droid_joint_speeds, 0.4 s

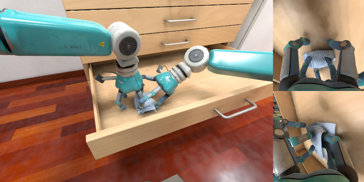R joints 32 48 -28 103 85 -51 162, 453 -170 302, 10 75 -65, -76 -36 -54, 103, tips 0 -102 102, 15 0 123, 0 14 123, -101 0 104. L joints 92 4 -80 68 -120 73 111, 459 -121 307, 6 -10 -99, 91 42 1, 60, tips 0 36 123, 36 0 123, 0 -37 124, -36 0 123. Torso joints 17. Camera 163 -29 607, 72 -27 -64, -34 -94 0

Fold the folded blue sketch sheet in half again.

[-0.08, 0.09, 0.08, 0.02, 0.12, -0.03, -0.11, 0.18, 0.000, 0.000, 0.000, 0.000, 0.000, 0.000, 0.000, 0.000, 0.000, 0.000, 0.000, 0.000, 0.01, -0.01, -0.05, 0.05, -0.09, 0.01, 0.10, 0.53, 0.000, 0.000, 0.000, 0.000, 0.000, 0.000, 0.000, 0.003, -0.002, 0.000, 0.000, 0.000, 0.000]
